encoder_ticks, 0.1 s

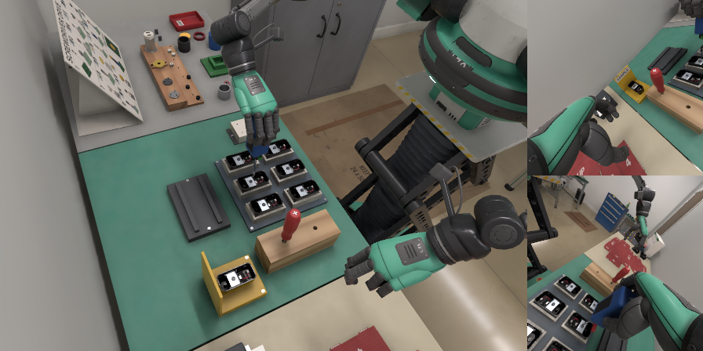R joints 63 49 -63 92 109 -72 -63, 476 -124 1007, -1 11 -99, -10 99 11, 36, tips 16 19 124, 20 70 125, 4 70 125, -13 67 122, -27 67 109. L joints 110 81 -121 129 58 -47 45, 440 244 1004, -1 -3 -100, -97 26 0, 54, tips 15 -12 124, 23 -81 125, 6 -81 126, -10 -40 66, -21 -40 59. Torso joints 346. Base. Camera 775 337 1584, -35 -49 -80, -89 45 11
2763,2609,1331,3096,3290,1233,1330,36,16,19,124,20,70,125,4,70,125,-13,67,122,-27,67,109,3296,2973,668,3511,2712,1516,2559,54,15,-12,124,23,-81,125,6,-81,126,-10,-40,66,-21,-40,59,346,0,0,2048

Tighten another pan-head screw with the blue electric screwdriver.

2761,2619,1332,3105,3294,1243,1335,21,17,62,107,20,48,118,3,58,121,-12,61,119,-27,67,109,3297,2974,669,3513,2712,1514,2559,54,15,-12,124,23,-81,125,6,-81,125,-10,-40,66,-21,-40,60,346,0,0,2048
